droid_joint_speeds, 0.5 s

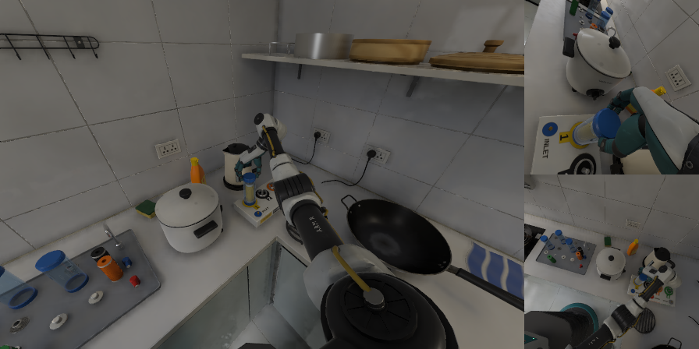R joints 65 39 46 57 -105 -72, 552 -487 1002, 0 1 -100, 55 84 1, 50, tips 15 15 124, 24 80 126, 7 79 125, -9 40 59, -21 40 54. Torso joints 347. Base. Head -45 34. Camera 73 -68 1465, 56 -59 -58, -71 -71 2

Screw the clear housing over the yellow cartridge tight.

[-0.74, 0.19, 1.08, -0.08, 0.55, 1.59, 0.64, 0.000, 0.000, 0.000, 0.000, 0.000, 0.000, 0.000, 0.000, 0.000, -0.001, 0.001, -0.002, -0.001, 0.002, -0.005, 0.000, 0.000, 0.000, 0.000, 0.00, 0.00]
